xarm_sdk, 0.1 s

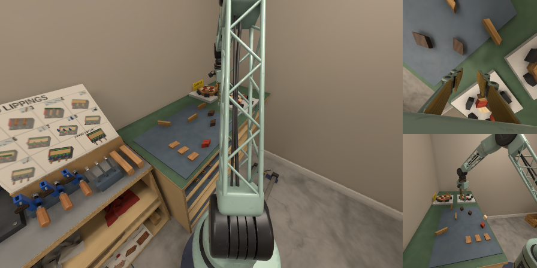R 511 -710 114, -3 -10 -99, 67 -74 5, 47. Base. Head -52 41. Camera 32 144 601, 47 -59 -66, -79 -62 0
arm.set_servo_cartesian([511.3, -710.0, 114.0, 177.0, 5.1, 42.0])
arm.set_gripper_position(228)
base.move(0.0, 0.0, 0.0)
head.move(-51.9, 41.0)

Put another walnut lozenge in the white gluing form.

arm.set_servo_cartesian([525.4, -660.1, 111.3, 179.2, 5.1, 44.1])
base.move(-0.1, 0.1, 0.0)
